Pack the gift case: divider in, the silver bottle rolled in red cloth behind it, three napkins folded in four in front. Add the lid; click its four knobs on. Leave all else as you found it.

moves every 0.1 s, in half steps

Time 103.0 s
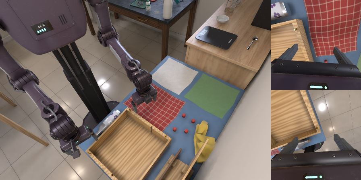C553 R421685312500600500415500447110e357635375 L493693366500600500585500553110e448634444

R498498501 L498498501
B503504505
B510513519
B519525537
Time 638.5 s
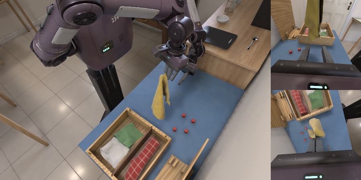C553 R519637365483598488445500583001e463541347 L535677390437531429425500566037e553599493

hold
hold
hold
hold
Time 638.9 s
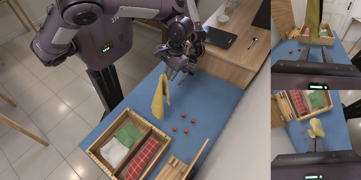C553 R519637365483598488445500583001e463541347 L535677390437531429425500566037e553599493

hold
hold
hold
hold
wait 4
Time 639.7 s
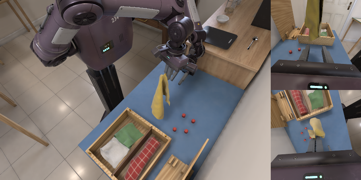C553 R519637365483598489445500583001e463541347 L535677390437531429425500566037e553599493

hold
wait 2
L487500493502500504495
L476502485505500506486
L462504475508500511500
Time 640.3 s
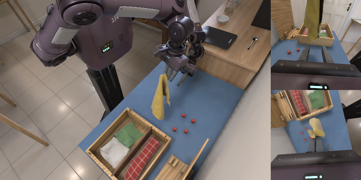C553 R519637365483598488445500583001e463541347 L533678388436531429425496566037e554600492

L450506465511500517481
L449508463512500514500
L455510465507500510500
L463510468503498505500
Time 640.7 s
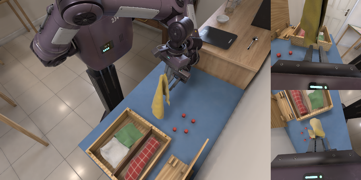C553 R519637365483598489445500583001e463541347 L523680380433529432426484566018e555607487

L470510473
L472510476502500499500
L473510478
L480506483500500500500
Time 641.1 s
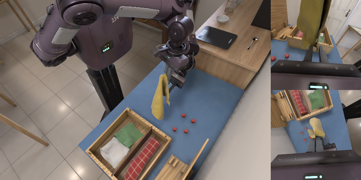C553 R519637365483598488445500583001e463541347 L517682374433529432426483565018e556612484

L488504490
L493502495500500500497
L495500498500500500496
L498498501500500500508
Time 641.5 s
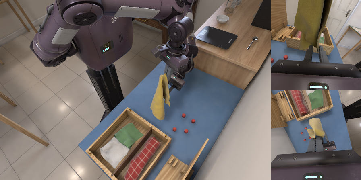C553 R519637365483598489445500583001e463541347 L515683373433529432426482565018e556614483

L498498501500500500490
L498498501500500500493
L497498499500500500493
L497500499499500498492
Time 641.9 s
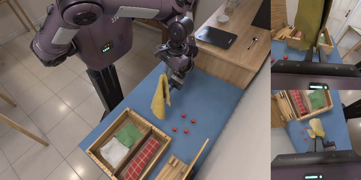C553 R519637365483598488445500583001e463541347 L516683373433529432426482565016e556614483

L497500499499500498492
L496498502500500500495
hold
hold
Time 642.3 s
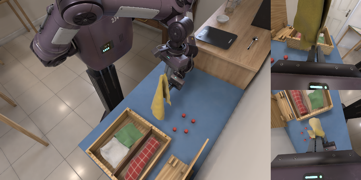C553 R519637365483598489445500583001e463541347 L516683373433529432426483565005e556614483

hold
hold
hold
hold
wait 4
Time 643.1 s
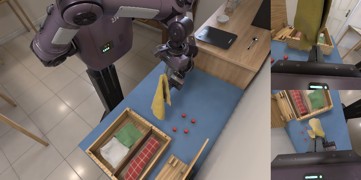C553 R519637365483598489445500583001e463541347 L516683373433529432426483565002e556614483

R496500500500504500500 L499498503501500497500
R496500500500510500500 L502496504
R494502501499520498500 L505492506500500496500
R492502502499526498500 L508488511501500493500
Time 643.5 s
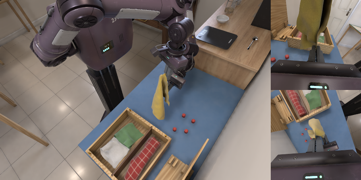C553 R519638365482598490454500589001e463542346 L517682374434531432426484565002e556612484

R491502500501530497500 L509488513502500490500
R492502502501532497500 L509488513502502490500
R492504502500532500500 L510486515500502491500
R492504502500532500500 L512488514500500491500
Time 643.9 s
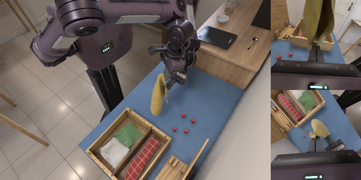C553 R518638365481598495477500597001e464544341 L520679377436536432425489565002e556607487

R492502502501534497500 L512488514500500491500
R492502502499534498500e497506486 L512488514502500490500
R492502502500532500500e495498496 L509488513503502492500
R494502501502532499500e497502490 L509486513501502493500
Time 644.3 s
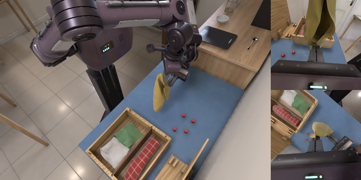C553 R517639366481598500503500600001e462545338 L523677380438541433425493566002e555603490

R494502501501534497500 L510486515500500491500
R492504502499534498500 L512488514502500490500
R492504502499532498500 L511488512502500490500
R492504502500532500500 L509488513502502490500
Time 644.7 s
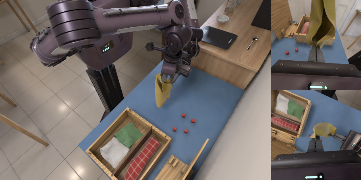C553 R516640366483598504525500597001e461548333 L526674383441545433425498566002e553598492

R492504502500532500500 L508488516503502492500
R492504502499532498500 L507486514505500493500
R492504502499534498500 L507486514507500492500
R492504502499534498500e493506486 L507488514509500491500
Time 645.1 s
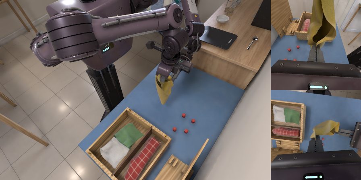C553 R515641366486599508552500585001e460551328 L528671387444552436425500566002e552593495

R492506502499532498500e490498494 L507488514509500491500
R490506503499532498500e493504490 L507486514508500494500
R491506505500532500500e496512484 L508486516508500494500
R493506504500532500500e496514484 L507486514509500491500
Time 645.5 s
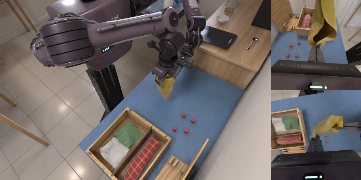C553 R514643367489599511572500570001e458552325 L531669390447560440425500566002e550589497

R492508502499534498500 L506488515509500491500
R492506502499534498500 L507488514508500494500
R492504502499532498500 L507486514508500494500
R492506502499532498500 L508486516510500493500
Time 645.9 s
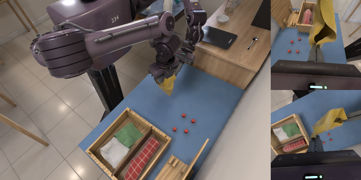C553 R513645367493599513587500549001e456555320 L533666393451567444425500566002e548586499

R492506502500532500500 L507486514509500491500
R492506502500532500500 L506486515509500491500
R492508502497532499500 L507488517510500493500
R492508502497532499500 L506490515510502493500
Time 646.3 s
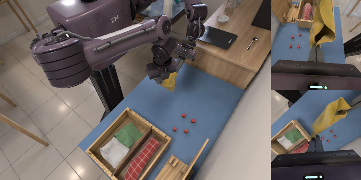C553 R512646368497599513597500526001e455559317 L535664397455573449425500566002e546583500

R492510502499534498500 L506490512509502491500
R492512502500534500500 L507492514509500491500
R492512502498532501500 L507492514509500491500
R493512504498532501500 L507492514511500490500
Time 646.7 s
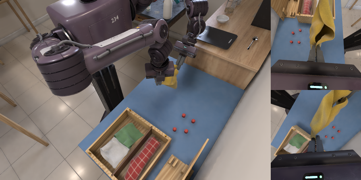C553 R511649368500599513600500500001e454562314 L538662400460580455425500566002e546582501

R493514504497532499500e503508496 L506494515511500490500
R492514502498532501500 L505494513511500492500
R492512502498532501500 L505492513511500490500
R494512501497532499500 L506492515511500490500
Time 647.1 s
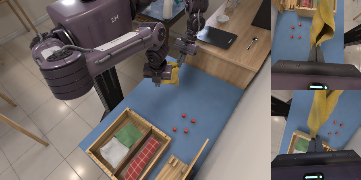C553 R510653369502599511597500475001e454565313 L540661403466586461425500566002e546582501

R492512502497534499500 L506492515511500490500
R492514502500534500500 L505494513510500493500
R492514502500532500500 L506494512510500493500
R492512502498532501500 L507492514511500490500
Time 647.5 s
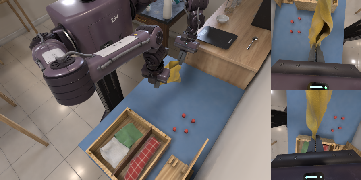C553 R509656369505599509587500451001e455568312 L542659406472591468425500566002e546583500

R494512501498532501500e506494508 L507492514511500490500
R494512501497528499500e504480512 L505492513509500491500
R494508501497520499500e505490509 L503494510506500495500
R494504501500514500500e505502504 L499496507504500495500
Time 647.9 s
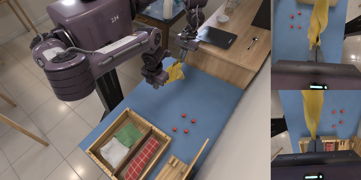C553 R509658369506600506577499436001e455567314 L543658409477594474425500566002e547584499

hold
hold
hold
R496498502
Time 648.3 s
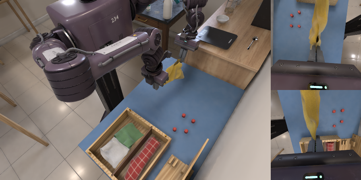C553 R508658369506600507575500434001e455567313 L543658409478594474425500566002e548584499

hold
hold
hold
hold
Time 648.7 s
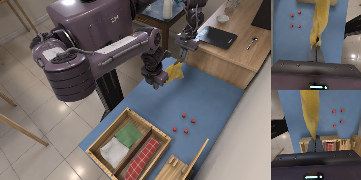C553 R508658369506600507575500434001e455567313 L543658409478594474425500566002e548584499

hold
hold
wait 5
R495510503 L495508503
R493522504 L493522504
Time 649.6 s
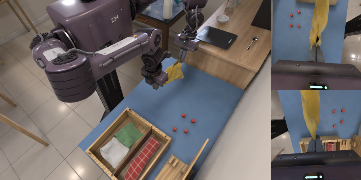C553 R508660370506600507575500434001e456567313 L543660409478594475425500566002e547584499

R490540507 L488540506
R488556511 L485554510
R486564512 L485564510500500500500
R486568512503502501500 L487568509503500501500
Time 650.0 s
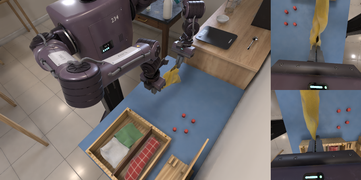C553 R506673372506600507575500434001e459574314 L540673411477594475425499566002e548584499

R490570507505502502500e513540502 L489570506505500502500
R495572503509500504500 L495570503510500502500
R499570498512500505500 L497570499513500504500
R502568495513500507500 L501568497516500505500
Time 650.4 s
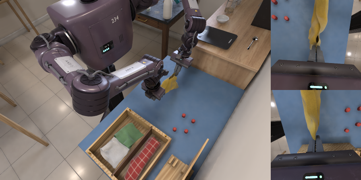C553 R506687373503599513575507434001e461585313 L540687411474595481425493566002e553595493

R504564491513500507500 L505564493515500503500e526562450
R509560491513500507500 L511558490515502503500
R514554488511500508500 L515552485513502504500
R516548483509500509500 L516550483514502506500
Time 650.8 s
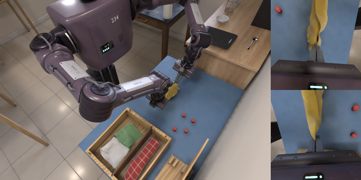C553 R509703370495597523574519436001e462594314 L543702409470595494427481565002e558608482

R519546481509502509500 L519546481515502503500
R519546481508502511500 L519546481515502503500
R518542482507500510500 L518542482515502503500e514530432
R518538482508500507500 L517538484513502504500e516516431
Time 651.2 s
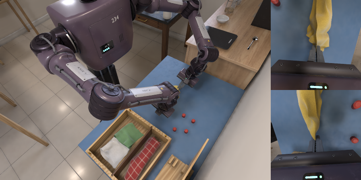C553 R514713365488595530572529437001e466602319 L548713404466594506429470564002e561618469

R517532484508500507500 L518530484511500503500e514510436
R514528484506500508500 L514526484511500503500e510508438
R515524485505500506500 L515524485510502502500e508506437
R517522484505500506500 L515522485510502502500e506506434
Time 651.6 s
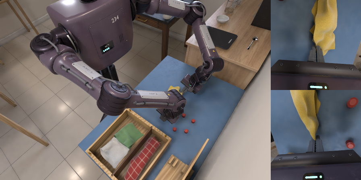C553 R518719362482592535570537439001e470607325 L552719401464592514430463561002e563620455

R515522485505500506500e522534547 L515520485509502504500e504502435
R513520486505500506500e520538551 L513518486508502503500e501500436
R509514491e517532545 L511514490505502502500e501500450
R503506494501500502500e511522535 L504508495503502501500e502500465
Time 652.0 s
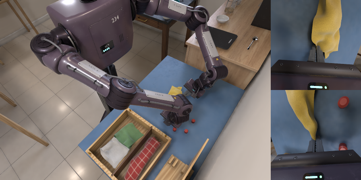C553 R521723359479590538569541440001e474614334 L555723398461590519432458560002e563620444

Re508512519 L501504497502500499500
hold
hold
hold
L498500501
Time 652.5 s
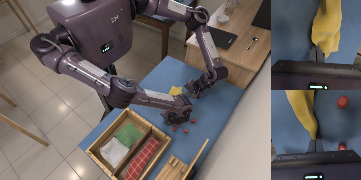C553 R521724359478590538568542440001e474615336 L555723398461590521432457560002e563619441

L498496501
L498496501500500500500e504490491
L498494501500500500511e505488488
R496498500501500502500
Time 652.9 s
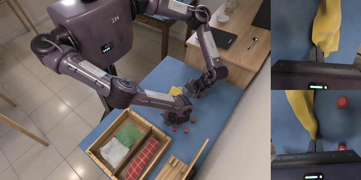C553 R521724359478590538568542440001e474615335 L556722398461590521432457560002e564617441

hold
hold
hold
L496498500
hold
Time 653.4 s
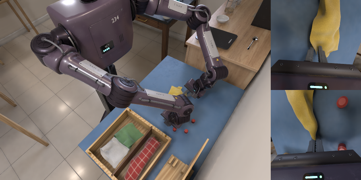C553 R522724359478590538568542440001e474616336 L555722398461590520432457560013e564617441

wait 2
L498496501
L500494500e502492487
L502492499e503488485
L502492499e502490487
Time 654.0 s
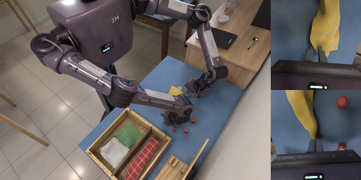C553 R522724359478590538568542440001e474616336 L556721398461590520432457560013e565615441

hold
L497496499
hold
L498498501500500500487
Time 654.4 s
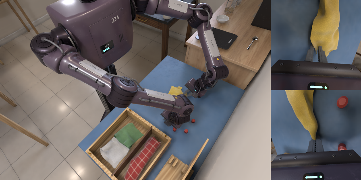C553 R522724359478590538568542440001e474616337 L556721398461590520432457560013e565615440

hold
hold
hold
hold
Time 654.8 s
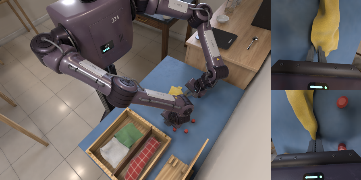C553 R522724359478590538568542440001e474616337 L556721398461590520432457560010e565615440

hold
hold
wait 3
R491488505499500498500 L495488503498500496500
R486476507495500496500 L489476506495500496500e508480523
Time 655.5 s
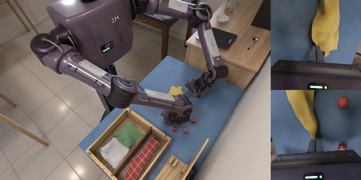C553 R521723359478590538568542440001e474615335 L556720398462590520432458560002e565614442

R481456512493500490500 L483460511488498495500e512466545
R479438516491500487500 L477448517485498492500e509460570
R476426519488500486500 L474438518482498491500
R475424522486500487500 L474432518481496490500
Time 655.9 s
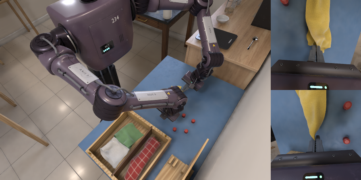C553 R517711362487594530572530437001e466606320 L552710401467594510429469563002e567606457

R478422518487500489500 L478428518482496491500
R479422516488500490500 L480428517481498494500
R480422513486498491500e490446485 L481424515481498494500
R481422515486498491500 L482420514481498494500
